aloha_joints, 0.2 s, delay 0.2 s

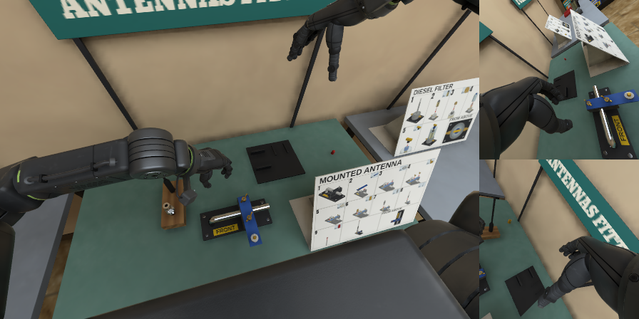R joints 141 71 -110 120 -77 72 -154, 440 -243 518, 0 1 -100, 91 42 0, 81, tips 13 -10 103, 18 89 104, 3 90 105, -11 90 102, -24 88 86. L joints 71 36 -80 133 58 -68 34, 360 -18 295, 0 0 -100, -44 90 0, 38, tips 12 -14 105, 20 -65 106, 5 -65 105, -8 -34 56, -18 -33 50. Torso joints 910. Base. Head -14 55. Camera 124 -19 709, 56 -14 -82, -24 -97 0
[1.247, 0.620, -1.397, 2.326, 1.015, -1.189, 0.590, 0.47, 0.012, -0.014, 0.105, 0.020, -0.065, 0.106, 0.005, -0.065, 0.105, -0.008, -0.034, 0.056, -0.018, -0.033, 0.050, 2.458, 1.233, -1.926, 2.093, -1.347, 1.259, -2.695, 1.00, 0.013, -0.010, 0.103, 0.018, 0.089, 0.104, 0.003, 0.090, 0.105, -0.011, 0.090, 0.102, -0.024, 0.088, 0.086, 0.910, 0.000, 0.000, 0.000, -0.243, 0.958]

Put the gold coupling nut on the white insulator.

[1.331, 0.779, -1.280, 2.146, 1.240, -1.169, 0.420, 0.47, 0.012, -0.014, 0.105, 0.020, -0.065, 0.106, 0.005, -0.064, 0.105, -0.008, -0.034, 0.056, -0.018, -0.033, 0.050, 2.458, 1.233, -1.927, 2.092, -1.347, 1.259, -2.696, 1.00, 0.013, -0.010, 0.103, 0.018, 0.089, 0.104, 0.003, 0.090, 0.105, -0.011, 0.090, 0.102, -0.024, 0.088, 0.086, 0.910, 0.000, 0.000, 0.000, -0.242, 0.958]
